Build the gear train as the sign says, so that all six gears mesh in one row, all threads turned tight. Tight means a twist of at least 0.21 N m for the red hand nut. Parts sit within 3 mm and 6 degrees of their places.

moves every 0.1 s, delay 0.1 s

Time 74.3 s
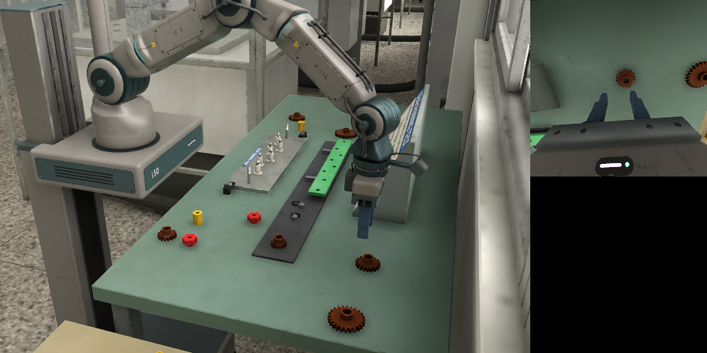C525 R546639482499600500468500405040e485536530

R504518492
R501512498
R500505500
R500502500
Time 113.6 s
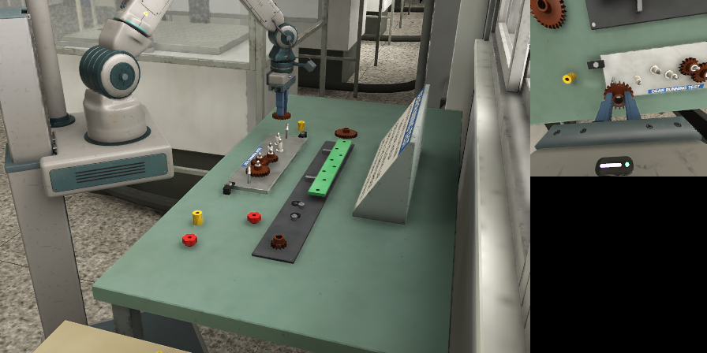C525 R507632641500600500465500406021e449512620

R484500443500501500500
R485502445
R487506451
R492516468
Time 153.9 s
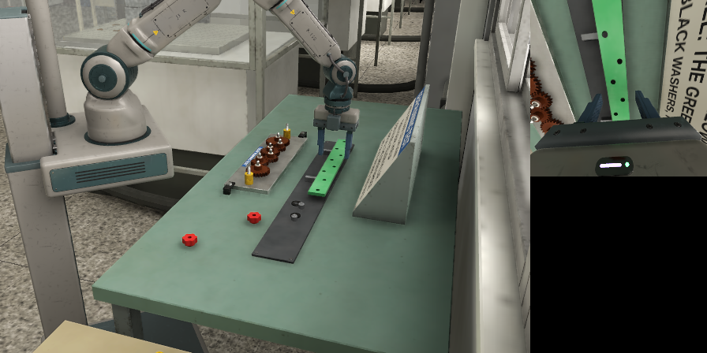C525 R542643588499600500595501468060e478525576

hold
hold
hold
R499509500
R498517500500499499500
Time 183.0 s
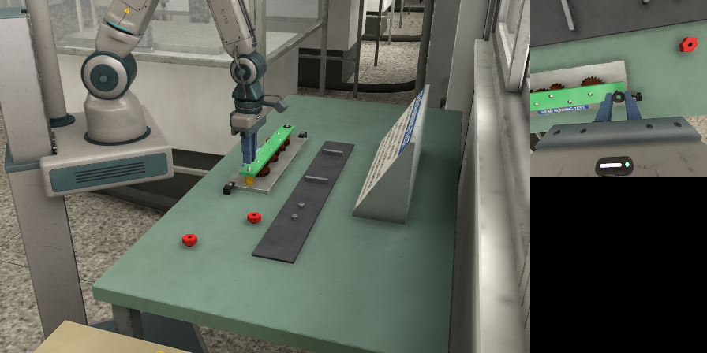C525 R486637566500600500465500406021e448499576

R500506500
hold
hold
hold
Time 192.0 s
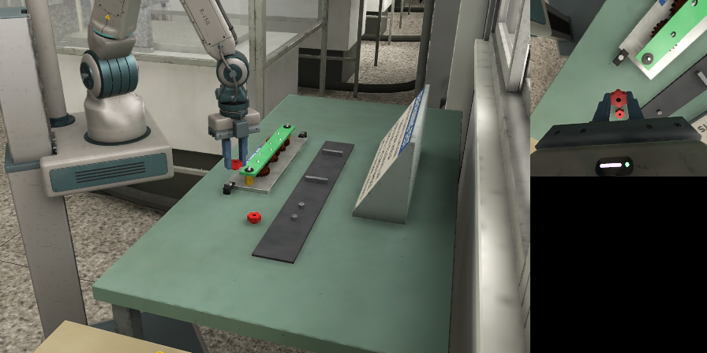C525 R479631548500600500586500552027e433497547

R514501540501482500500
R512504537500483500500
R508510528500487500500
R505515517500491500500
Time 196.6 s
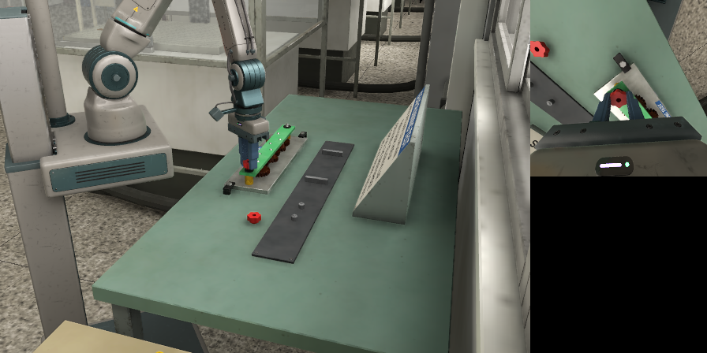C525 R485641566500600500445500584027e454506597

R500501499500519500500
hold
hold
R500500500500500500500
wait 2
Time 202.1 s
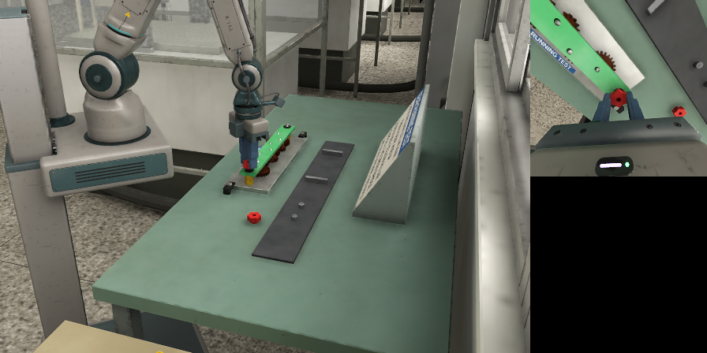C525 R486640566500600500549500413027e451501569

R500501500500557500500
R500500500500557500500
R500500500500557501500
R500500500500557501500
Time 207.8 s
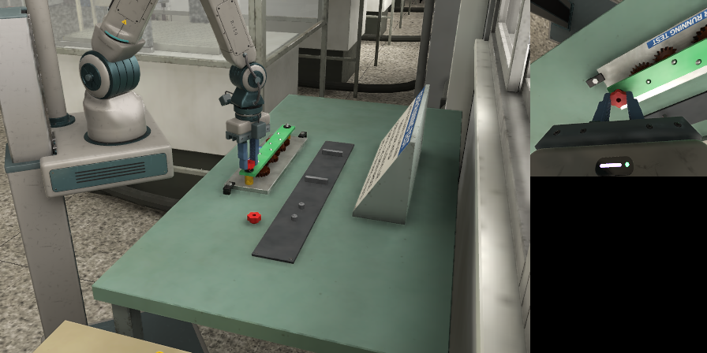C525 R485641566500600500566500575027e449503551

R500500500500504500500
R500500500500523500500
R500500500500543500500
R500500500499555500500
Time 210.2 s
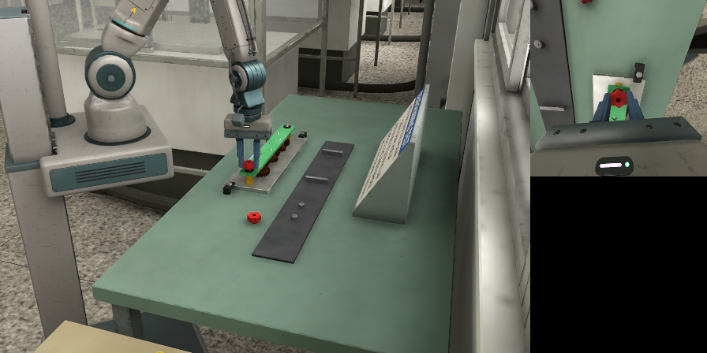C525 R485641566500600501403500523027e454503588

R500500499499557501500
R500500499499557501500
R500500499499554500500
R500500499499535500500
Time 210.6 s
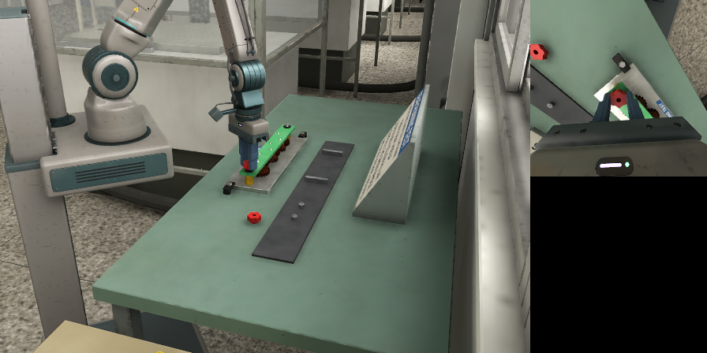C525 R485641566500600501449500586027e455506597

R501500499499514500500
hold
hold
R500500500500500500500
hold
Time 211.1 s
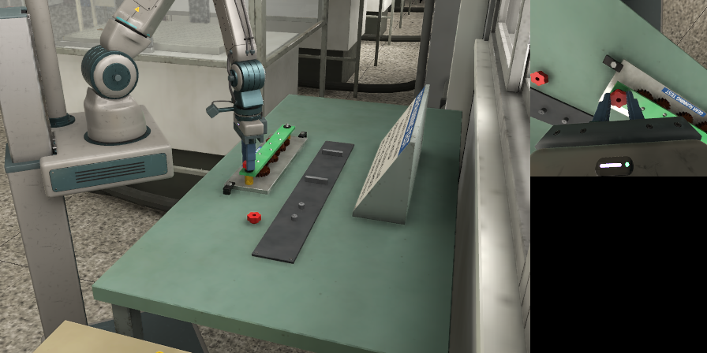C525 R485641566500600500469500595027e455507601

hold
hold
R500500499500497500516
R500500499499491500500
R500500499499474500500
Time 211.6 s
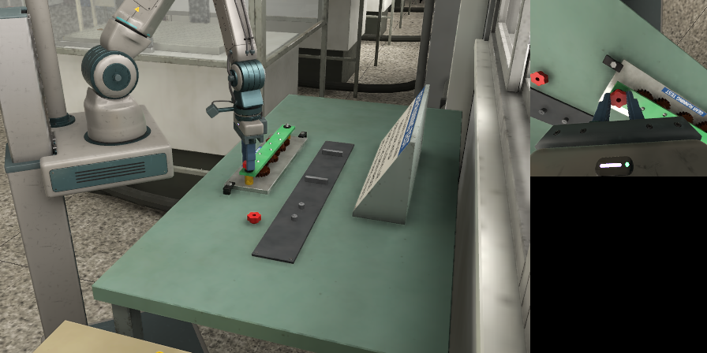C525 R485641566500600500468500595028e455507600

R500500500500456501500
R500500500501445501500
R500500500501443500500
R500500500501443500500
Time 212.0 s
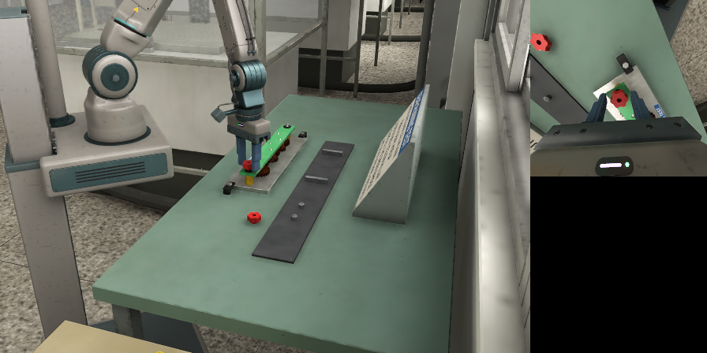C525 R486641566500600500425500566043e455505595

R499500500500443500500
R500500500500443500500
R500500501500443500500
R500499500501443500500
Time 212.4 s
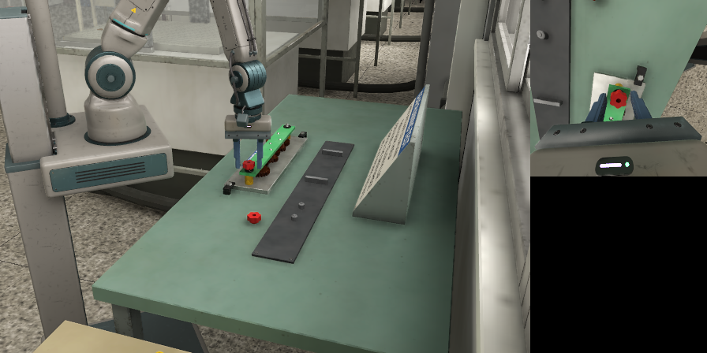C525 R485641566500600500400500492043e454503586

R500500500501444501500
R500500500500444501500
R500500500500443500500
R499500500501443500500
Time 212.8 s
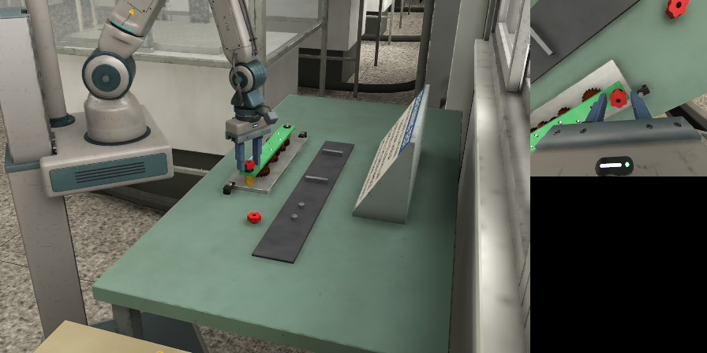C525 R486641566500600500436500423043e453502579

R499500500501444500500
R501500500501444500500
R500500501500443500500
R500500500500443500500
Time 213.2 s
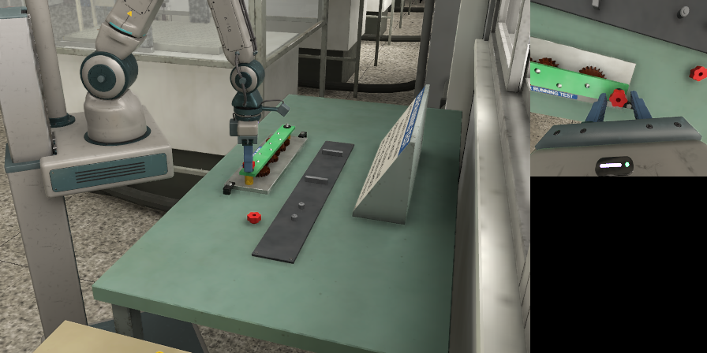C525 R485641566500600500511500401043e452501572

R500500500500444500500
R500500500501444500500
R500500500501444500500
R500500500501443500500
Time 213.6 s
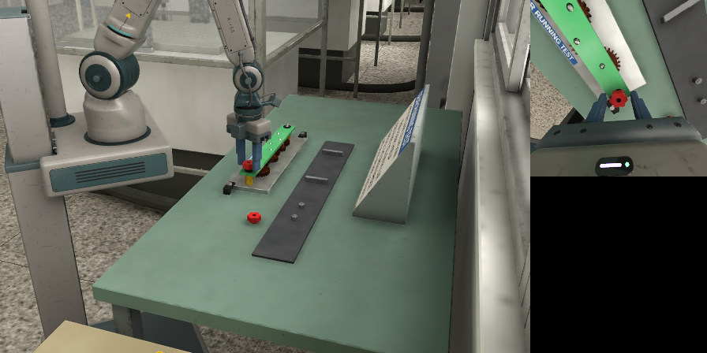C525 R486641566500600500579500439043e451502566

R500500500500443500500
R500500500500444500500
R500500500500444500500
R500500500501444500500
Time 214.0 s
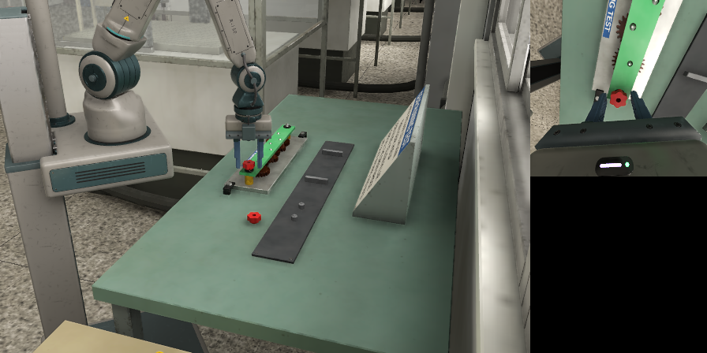C525 R486641566500600500599500514043e451502558

R499500500501447500500
R500500500501465500500
hold
hold
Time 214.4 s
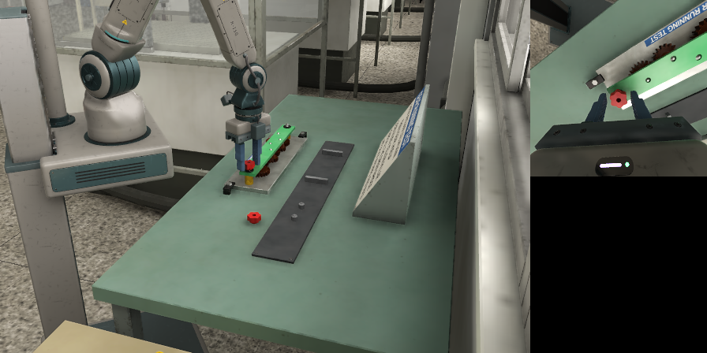C525 R485641566500600500568500574043e450504551

R500500500500501500460
R499500500500500500460
R500500500500500500464
hold
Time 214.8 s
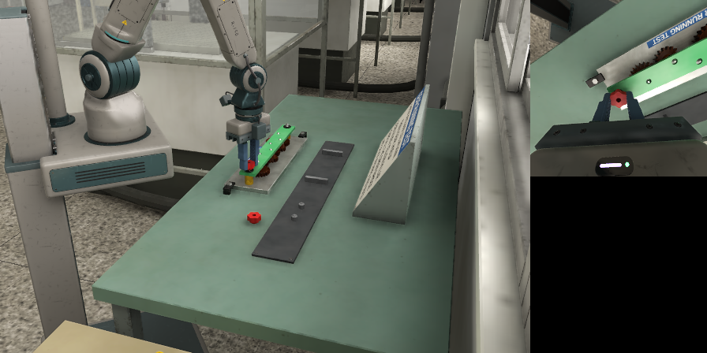C525 R486641566500600500566500575027e450504551

R500500500500504499500
R500500500500523500500
R500500500500543500500
R500500500499555500500
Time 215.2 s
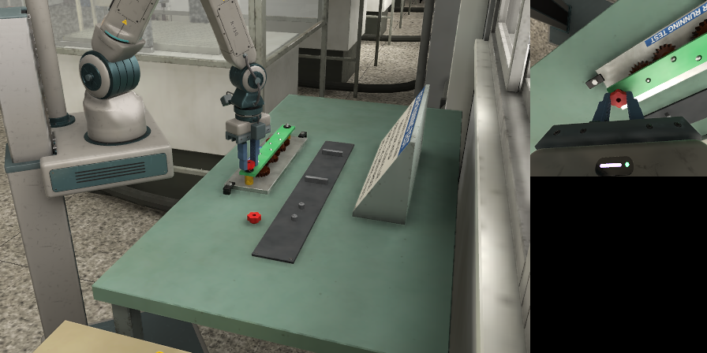C525 R486641566500600500574500567027e450503552

R500500500499557500500
R500500500499557500500
R500500500499557501500
R500500500499557501500
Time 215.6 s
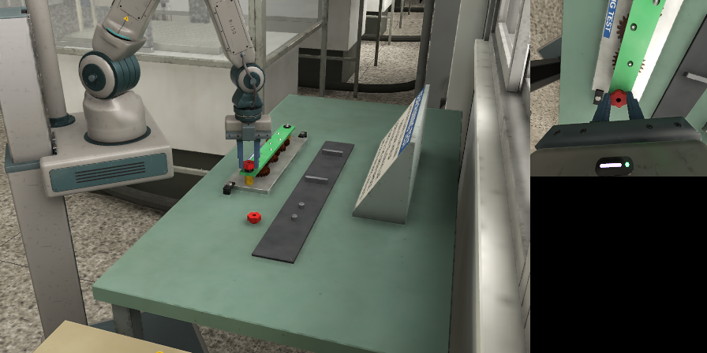C525 R485641566500600500600500495027e451502560

R500500500499557501500
R500500500499557501500
R500500500499558501500
R500500500499558501500
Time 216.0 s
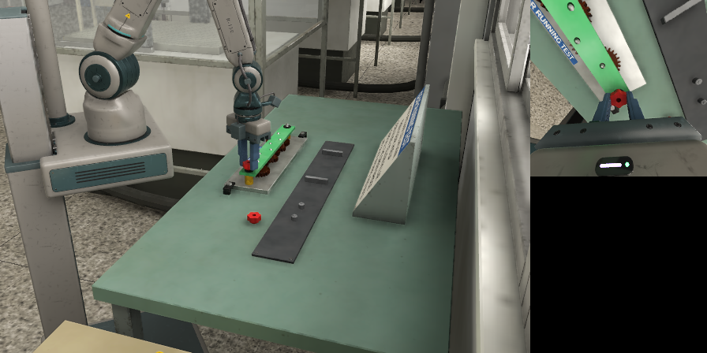C525 R485641566500600500566500425027e451501567

R500500500499557500500
R500500500499557500500
R500500499499557500500
R500500499499557500500
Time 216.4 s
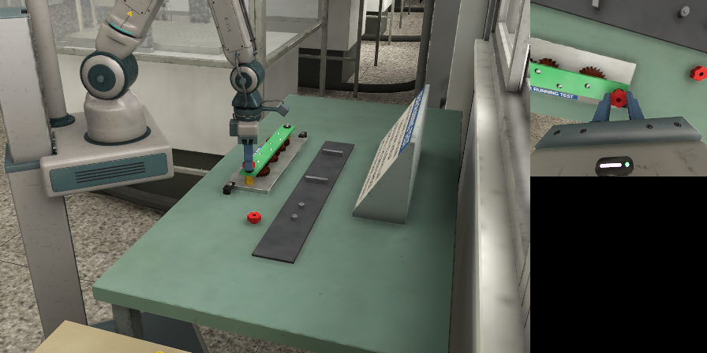C525 R485641566500600500491500400027e452501573

R500500499499557500500
R500500499499557500500
R500500499499557501500
R500500499499557501500
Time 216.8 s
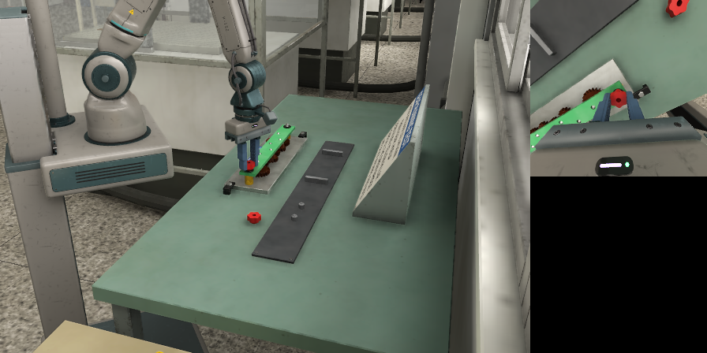C525 R485641566500600501422501438027e453502580

R500500499499557501500
R500500499499557500500
R500500499499557500500
R500500499499557501500
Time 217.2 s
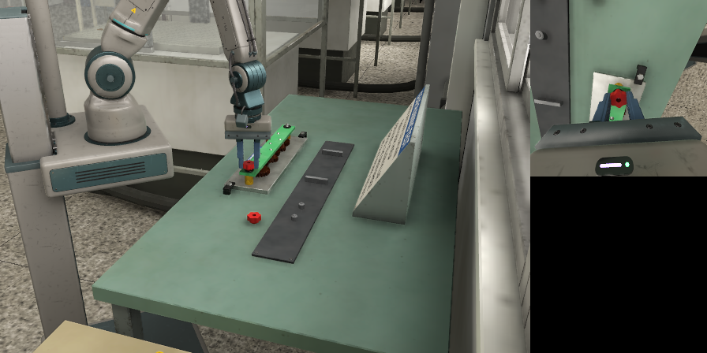C525 R485641566500600501401500513027e454503588

R500500499499557501500
R500500499499557501500
R500500499499553500500
R500500499499535500500
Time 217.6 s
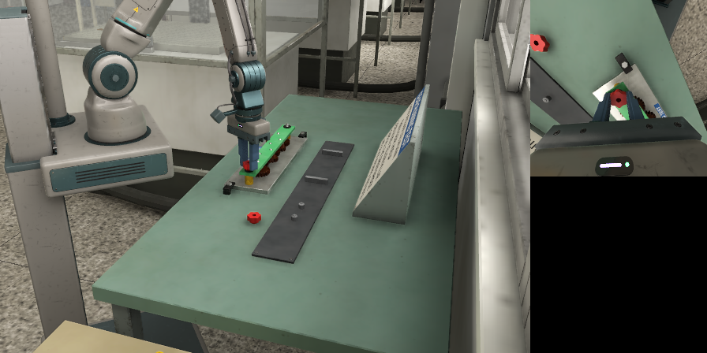C525 R485641566500600501441500581027e455506597

hold
hold
hold
R500500499499498500516
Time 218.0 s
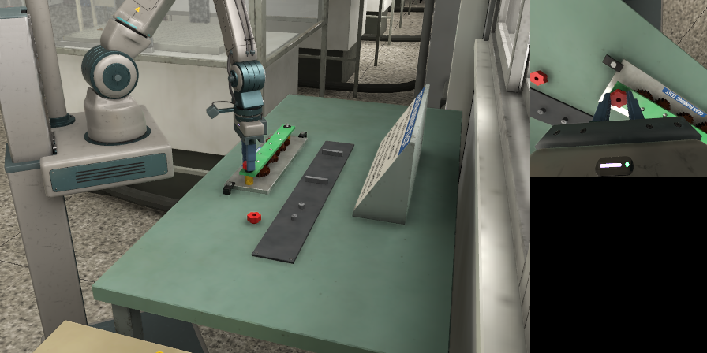C525 R485641566500600501468499595027e456507600

R500500499499492500500
R500500499499474500500
R499500500500455501500
R499500500500445501500
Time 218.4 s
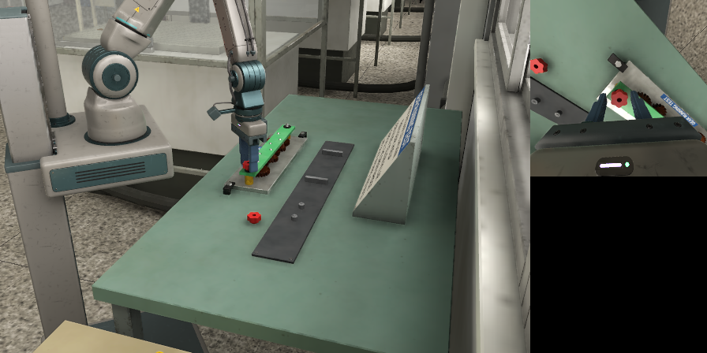C525 R486641566500600500447500585043e455507599

R500500500500443500500
R500500500501443500500
R500500500501443500500
R500500500500443500500
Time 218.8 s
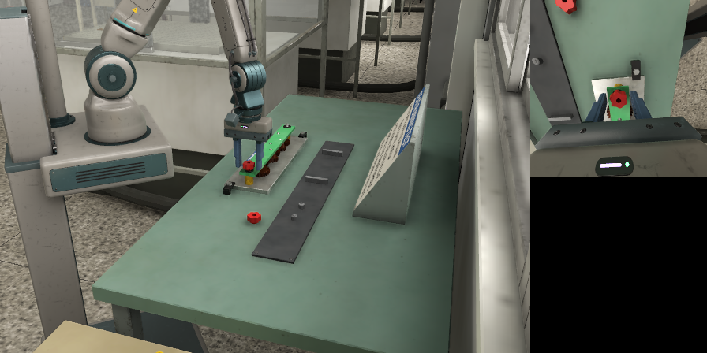C525 R485641566500600500402500521043e454504590

R500500500500444500500
R500499501500444501500
R500499500501444501500
R500500500501443500500
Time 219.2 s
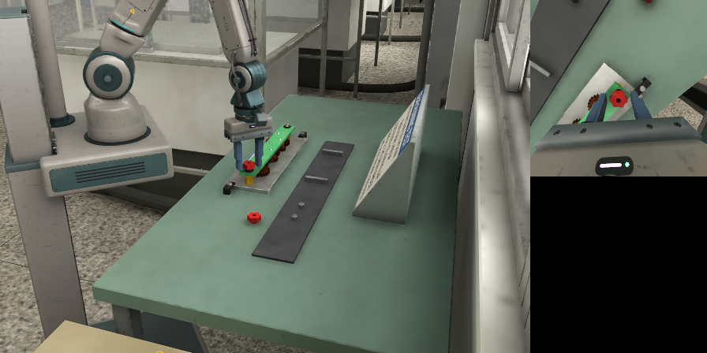C525 R486641566500600499416500445043e454502583

R500500500501443500500
R499500500500443500500
R500500500500444500500
R500500500501444500500
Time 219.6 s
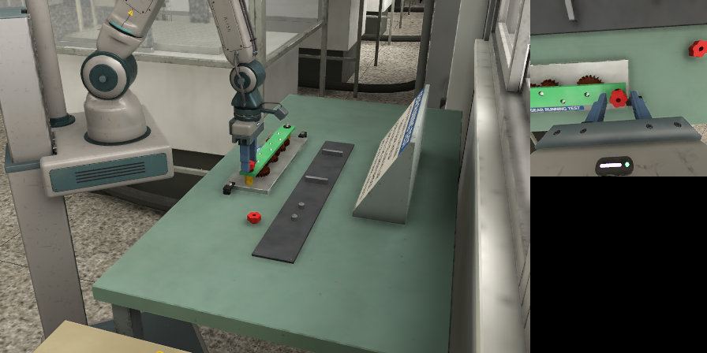C525 R485641566500600500481500402043e453502575

R500500500501444500500
R500500500500443500500
R500500500500443500500
R500500500500443500500
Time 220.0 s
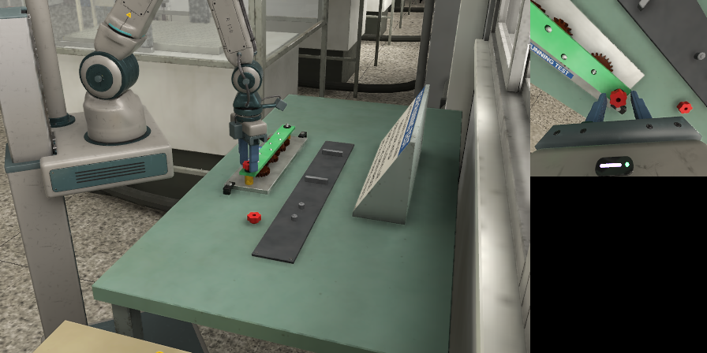C525 R485641566500600500558500418043e452502569

R500500500501444500500
R499500500501444500500
R500500500500444500500
R500500500500443500500
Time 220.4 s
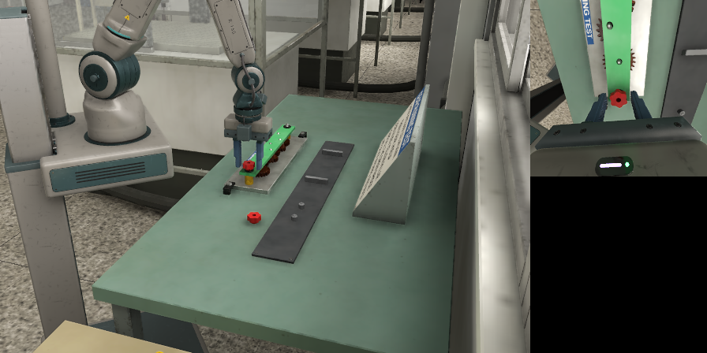C525 R485641566500600500599500484043e451502561

R500500501500443500500
R500500500501444500500
R499500500501447500500
R500500500501466500500
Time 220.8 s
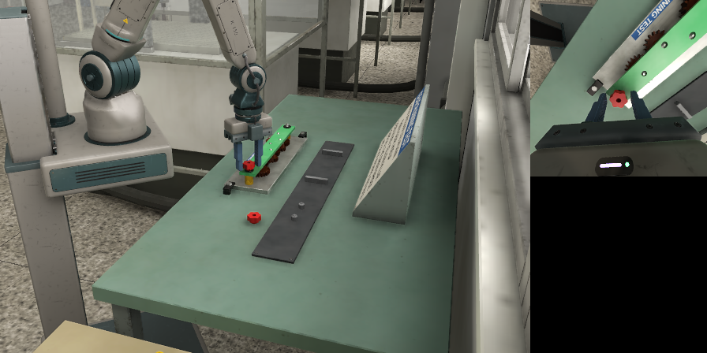C525 R485641566500600500581500559043e450503554

R500500500500486500500
hold
R500500500500500500460
R500500500500501500460
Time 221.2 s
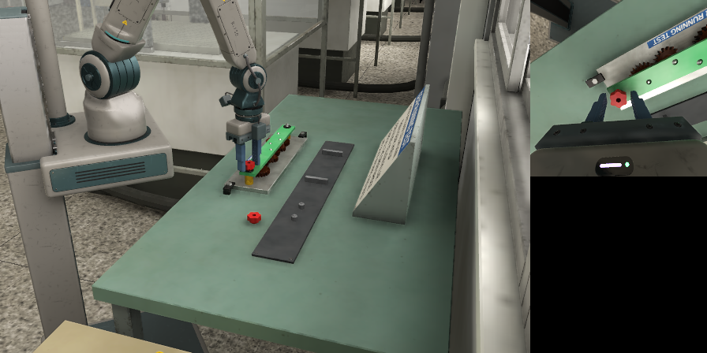C525 R486641566500600500566500575043e450504551

R500500500500501500461
hold
R500500500500504500500
R500500500500522500500
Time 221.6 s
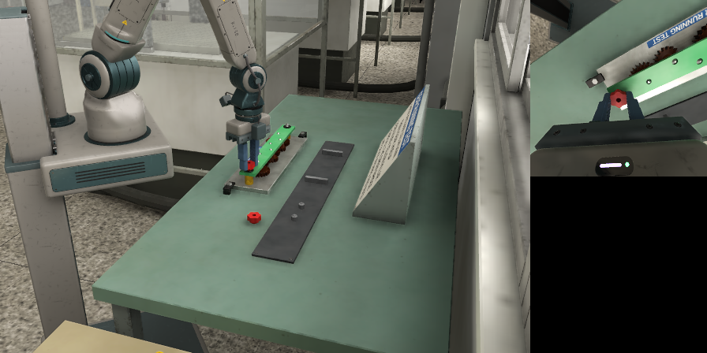C525 R485641566500600500567500575027e450504551

R500500500500542500500
R500500500499554500500
R500500500499556500500
R500500500499556500500
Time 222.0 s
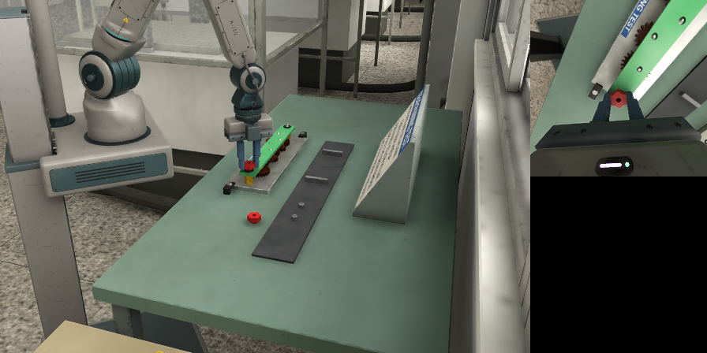C525 R485641566500600500597500526027e450503556

R500500500499556500500
R500500500499556501500
R500500500499556501500
R500500500499556501500
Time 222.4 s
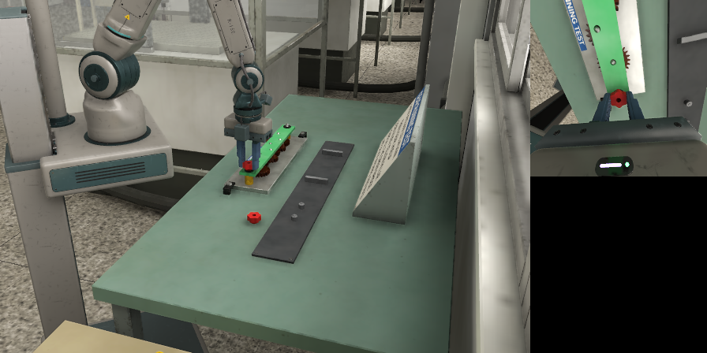C525 R486641566500600500586500449027e451502563

R500500500499556501500
R500500500499556501500
R500500500499556500500
R500500499499556500500
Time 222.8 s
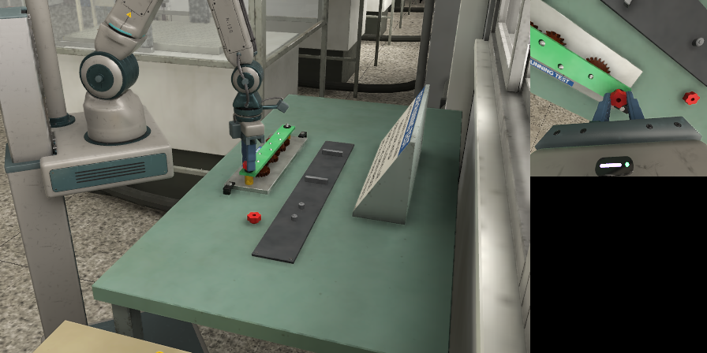C525 R486641566500600500525500403027e452502570

R500500499499556500500
R500500499499556500500
R500500499499556500500
R500500499499556501500
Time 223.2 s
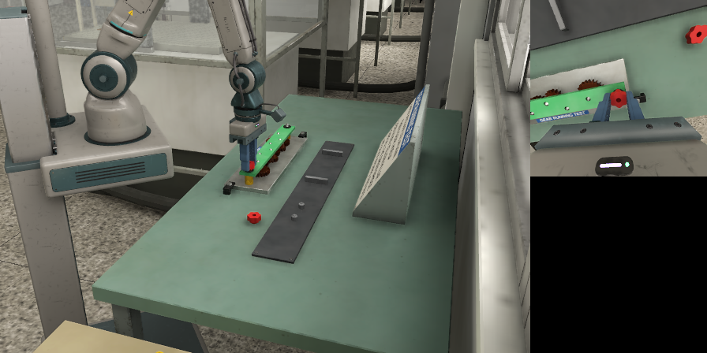C525 R485641566500600500448501414027e453502576

R500500499499556501500
R500500499499556501500
R500500499499555500500
R500500499499555500500
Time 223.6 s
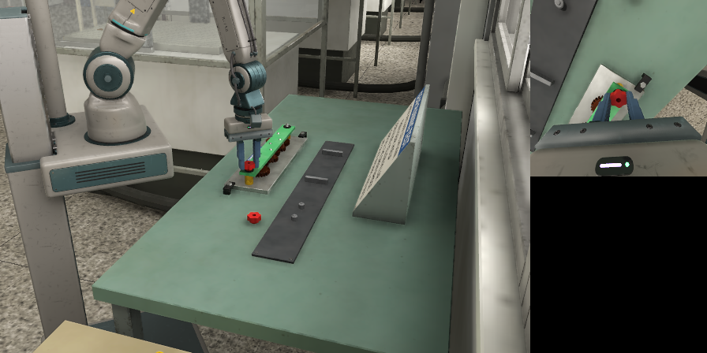C525 R485641566500600501403500476027e454503583

R500500499499553500500
R500500499499535500500
R500500499499516500500
hold
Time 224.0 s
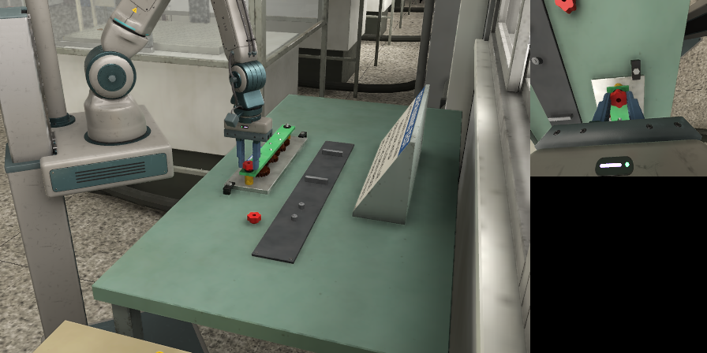C525 R485641566500600500405500532027e454504590

R500500500500502500500
R500500500500501500513
hold
R500499500
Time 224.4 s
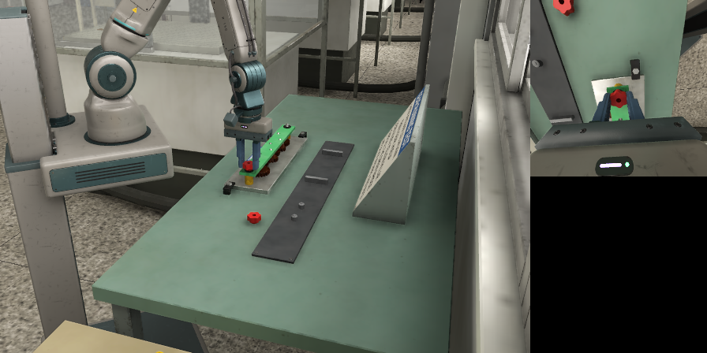C525 R485641566500600500406500534039e454504590

R500498500
R500497500
R500491500
R500486498500498500506
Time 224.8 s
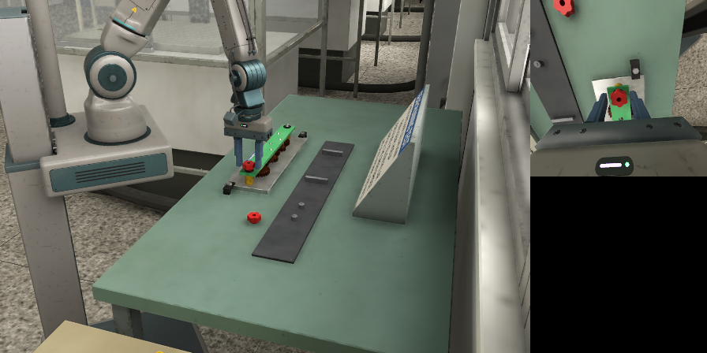C525 R485641566500600500406500535040e454504591

R501483489500492500500
R502486478500487500500
R503492468500483500500
R503497463500481501500
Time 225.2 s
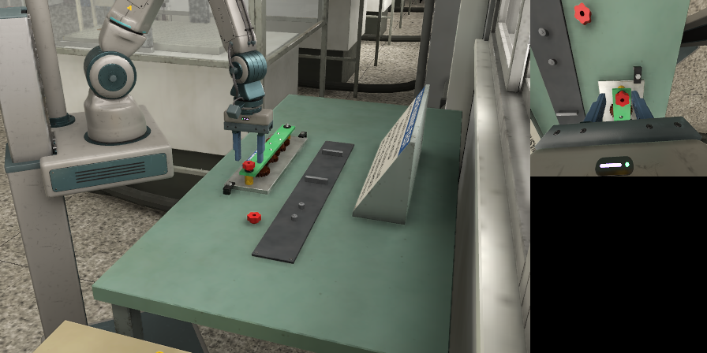C525 R486634560500600500403500523046e450501589

R504499460500480501500
R504500460500480500500
R503501460500480500500
R503502461500480500500
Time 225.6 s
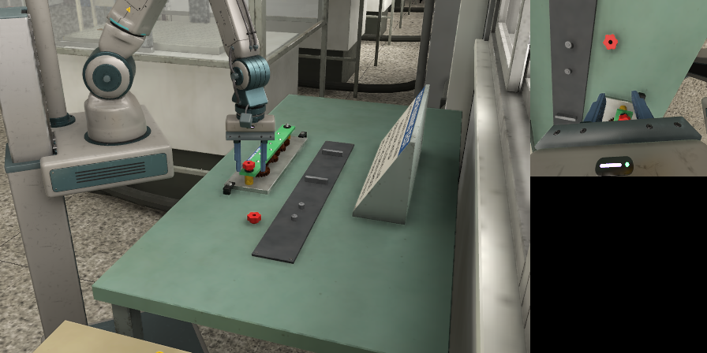C525 R487634544500600500400500495046e452502579

R504506462500479500500
R504510463500480500500
R503516466500481500500
R502520472500482500500
